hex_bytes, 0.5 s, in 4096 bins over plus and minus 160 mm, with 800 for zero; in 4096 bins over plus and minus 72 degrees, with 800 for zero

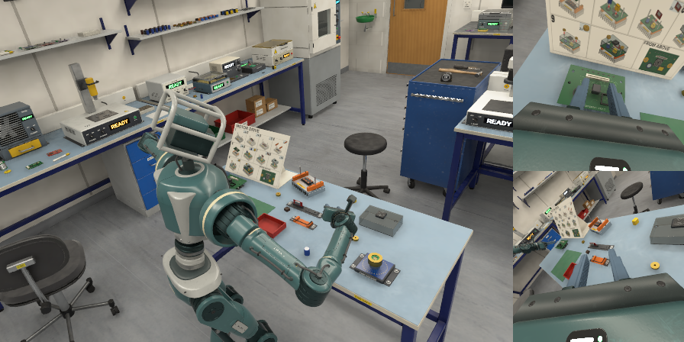R 200 870 1165, -5 31 95, 94 32 -6, 36. L -299 1009 1777, 54 58 61, 75 0 -66, 34. Base. Camera 1883, -6 50 87, 99 12 0

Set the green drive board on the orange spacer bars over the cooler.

800800800800800800ABE7B680C880800800800B15800800800
